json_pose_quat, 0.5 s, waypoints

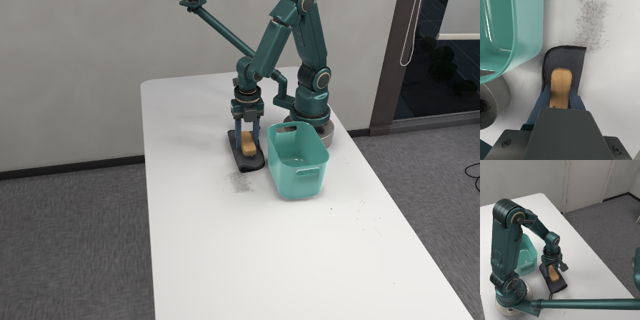R 158 -109 959, 0 0 -100, 72 -70 0, 35. Camera 1017 433 1709, -65 -43 -62, -55 83 0
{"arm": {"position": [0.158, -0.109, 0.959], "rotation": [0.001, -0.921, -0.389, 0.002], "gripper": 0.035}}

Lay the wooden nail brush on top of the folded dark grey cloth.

{"arm": {"gripper": 0.058}}
